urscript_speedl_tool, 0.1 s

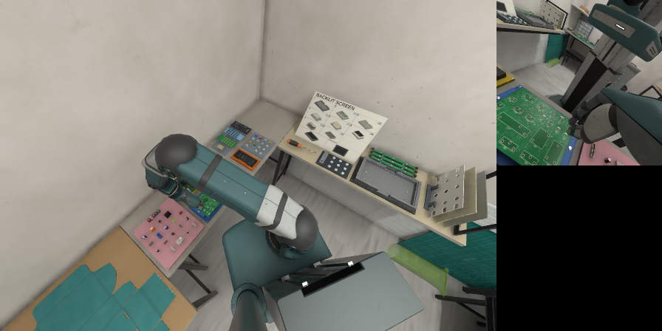R -239 785 284, 10 98 15, 80 1 -61, 0, tips 17 38 125, 24 52 125, 7 55 125. Base. Camera 1684, 0 84 54, 100 0 0

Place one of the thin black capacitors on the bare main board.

speedl(in_tool([-0.031, 0.019, 0.123, -0.05, -0.05, -0.08]), a=5)
rq_move(255)
set_thumb([0.000, -0.010, 0.010])
set_index([0.001, 0.009, -0.005])
set_middle([-0.007, 0.010, 0.008])
set_base([0.000, 0.000, 0.00])
